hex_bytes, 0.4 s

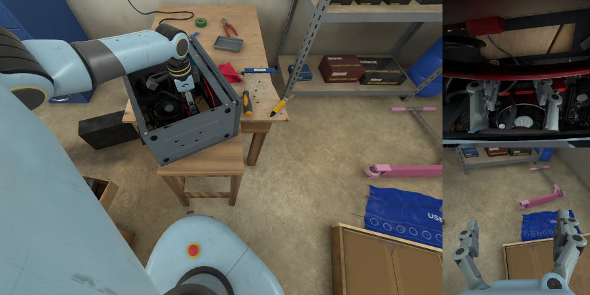R 504 366 63, 43 52 74, 90 -21 -38, 104. L -106 490 467, 7 100 6, 30 3 -95, 51. Camera 979, 0 86 51, 100 0 0

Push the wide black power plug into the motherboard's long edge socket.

8027FD8018018007FF0007BA8068067F87E47F789E
